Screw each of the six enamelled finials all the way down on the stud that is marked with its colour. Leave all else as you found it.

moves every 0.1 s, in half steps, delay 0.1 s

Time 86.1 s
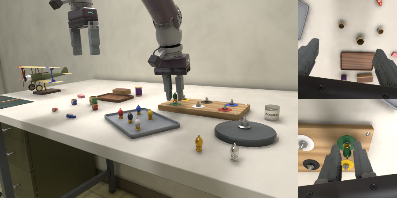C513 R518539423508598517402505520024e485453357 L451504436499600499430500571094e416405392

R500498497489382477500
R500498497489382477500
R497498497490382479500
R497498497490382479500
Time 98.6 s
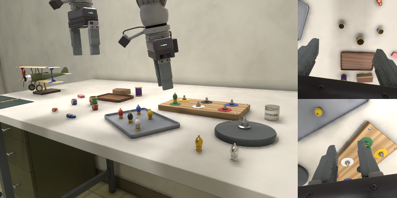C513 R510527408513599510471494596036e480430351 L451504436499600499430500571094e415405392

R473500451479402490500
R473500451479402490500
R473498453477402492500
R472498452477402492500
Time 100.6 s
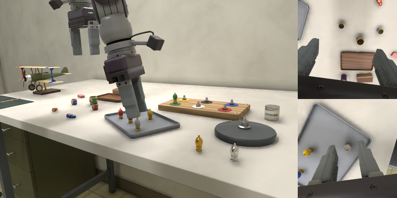C513 R492537377520598493467500406036e470421347 L451504436499600499430500571094e415405392

R499536499
R500526500
R499516499
hold
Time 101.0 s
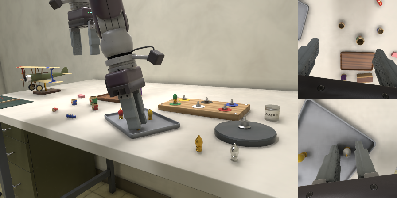C513 R492545378519598493467500405028e470427349 L451504436499600499430500571094e415406392

hold
R500498497501500499472
hold
R500498497500500500500
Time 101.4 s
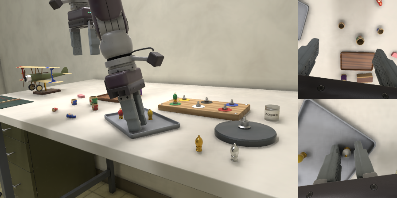C513 R492545378520598493467500405012e470427350 L451504436499600499430500571094e415406392

hold
hold
hold
R499476499
R500450500500498500500
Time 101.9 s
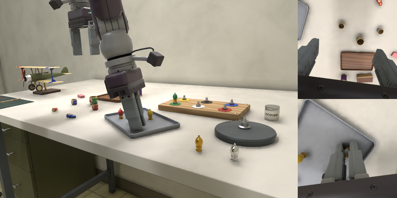C513 R492545377520598493467500406012e470427350 L451504436499600499430500571094e415406392

R506436503500488500500
R514434508500476500500
R530446521500468500500
R544464535500464500500
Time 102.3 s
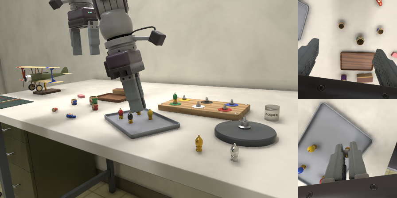C513 R494531379520598496479501402012e470417344 L451504436499600499430500571094e415406392

R554482542499464499500
R555490544500462497500
R555496544501462499500
R554496545501462499500
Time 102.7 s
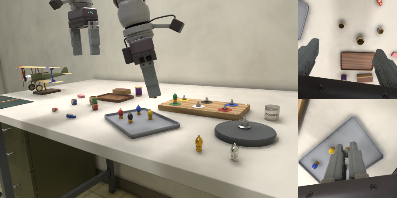C513 R504528387521598500503499400012e474419345 L451504436499600499430500571094e415406392

R555498544501462499500
R555498544501462499500
R557498545501462499500
R555500544501464499500
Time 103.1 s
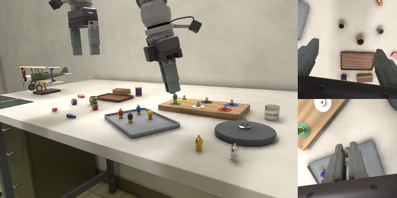C513 R516528397519598506531500405012e481425347 L451504436499600499430500571094e415406392

R553506544501468499500
R548512539501474499500
R533524527503484497500
R516530510
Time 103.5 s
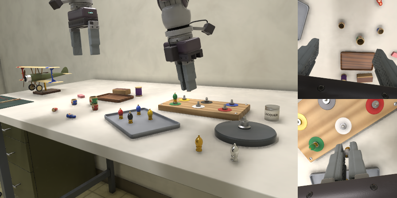C513 R527530407517598510553499415012e488435350 L451504436499600499430500571094e415406392

R503520500
hold
hold
hold
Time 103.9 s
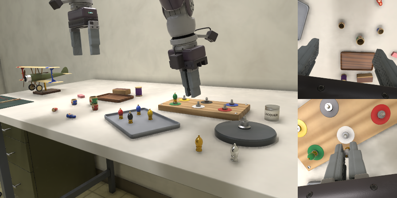C513 R529534408518598512555500416012e489439351 L451504436499600499430500571094e415406392

R511502508
R523504517
R523510514
R514514508501500501500
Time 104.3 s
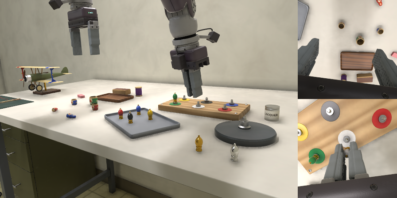C513 R532535411517598511555500416012e491445352 L451504436499600499430500571094e415406392

R507510504
R501506499
R500504497
R500504497
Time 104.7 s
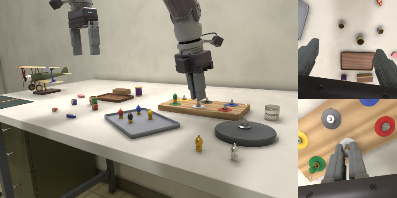C513 R534537411517598512555501416012e492448353 L451504436499600499430500571094e415406392

R500504497
R500504497499502499500
R500500497499514499500
R500500497500530500500
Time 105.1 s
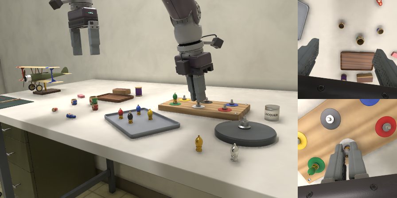C513 R534538412517598511554500416011e492449353 L451504436499600499430500571094e415406392

R500500497501536501500
R500498497500534500500
R500496497500522500500
R500492497
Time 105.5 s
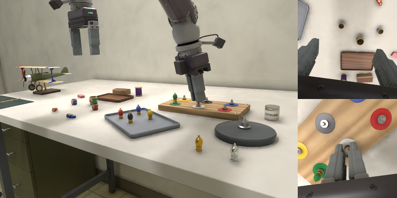C513 R534538411519598507533500406011e491451354 L451504436499600499430500571094e415406392

hold
hold
R500494497501500499514
R499498499501496499500
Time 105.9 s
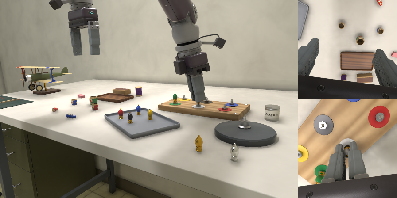C513 R534538411519598506530500405011e491451354 L451504436499600499430500571094e415406392

R497502497500474503500
R499502499499450507500
R499498499501438507500
R499496499503438506500
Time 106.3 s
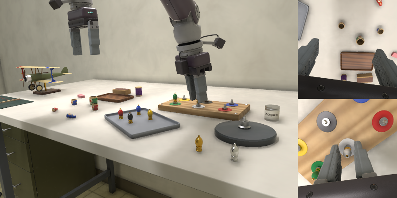C513 R534538412516598509547500412025e492451353 L451504436499600499430500571094e415406392

R500496497503462503500
R499496499501486501500
hold
hold
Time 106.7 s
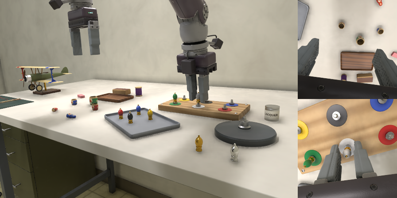C513 R534538412510598515571503430025e494450352 L451504436499600499430500571094e415406392

R499498496501506501475
R499498496503518503500
R499496496506556508500
R499496496509596514500
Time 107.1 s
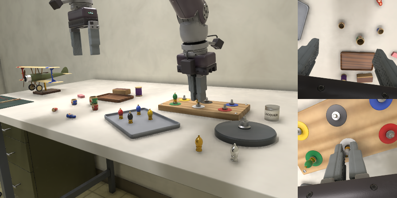C513 R534538412510598515567505426012e494450352 L451504436499600499430500571094e415406392

R497498497511614520500
R497498497514618520500
R499498499514618520500
R499498499514618520500
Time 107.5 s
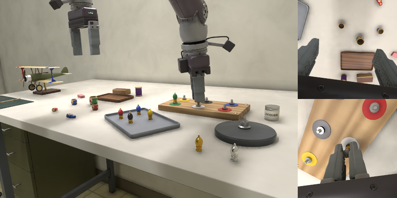C513 R534538412510599514483515403013e494450352 L451504436499600499430500571094e415406392

R499498499514620517500
R499498499514620517500
R499498499514618517500
R499498499514618517500
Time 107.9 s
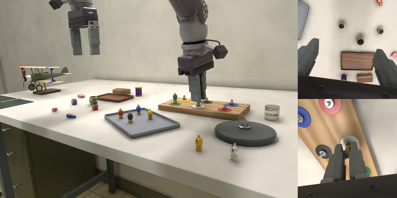C513 R534538411509599513412514454013e494450352 L451504436499600499430500571094e415406392

R499498499514618517500
R499498499514618517500
R499498499513618518500
R499498499513618521500
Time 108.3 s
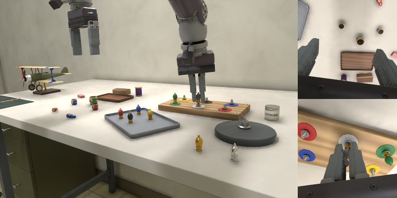C513 R534538412511598514409504540012e493450352 L451504436499600499430500571094e415406392

R499498499514618520500
R500498497513618518500
R500498497513618518500
R500498497514618520500
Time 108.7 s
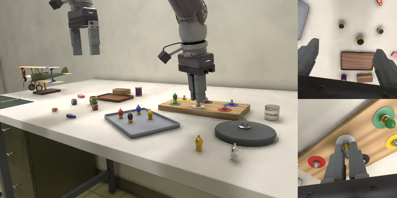C513 R534538412510599514463491593012e493450352 L451504436499600499430500571094e415406392

R500498497516618518500
R500498497516618518500
R500498497514618517500
R500498497514618517500
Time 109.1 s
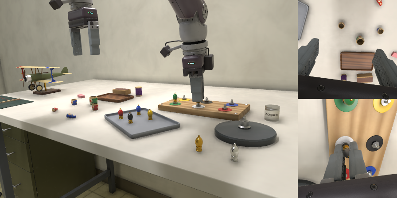C513 R534538412509599513559484579013e494451352 L451504436499600499430500571094e415406392

R500498497514620517500
R500500497514620517500
R500500497514618517500
R500500497511610517500
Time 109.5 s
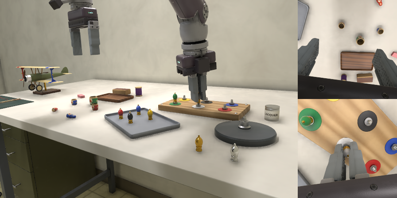C513 R534538412510599514599490502012e494450351 L451504436499600499430500571094e415406392

R499500496506564511500
R499500496501508501512
R500498497496448493500
R500498497490404484500
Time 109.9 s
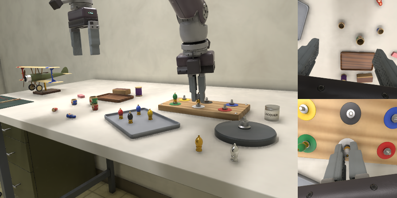C513 R534538412510598514594496466018e494450351 L451504436499600499430500571094e415406392

R499496499489386483500
R497498497487382482500
R499498499489382480500
R499498499490382482500
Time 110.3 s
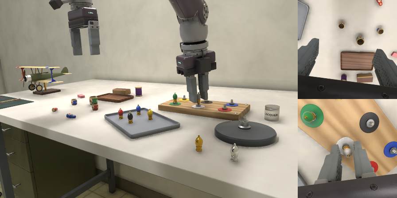C513 R534538411510599514589485543024e494450351 L451504436499600499430500571094e415406392

R499496499489382483500
R500498497487382482500
R500498497487382482500
R499498499487382482500
